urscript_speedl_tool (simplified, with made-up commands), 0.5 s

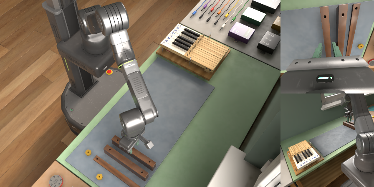R -39 1164 518, 0 100 0, -58 0 -81, 34. Base. Camera 1258, -1 83 56, 100 1 0

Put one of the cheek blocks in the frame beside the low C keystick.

speedl(in_tool([0.000, 0.001, 0.018, 0.00, 0.00, 0.00]), a=5)
rq_move(177)
set_base([0.000, 0.000, 0.000])
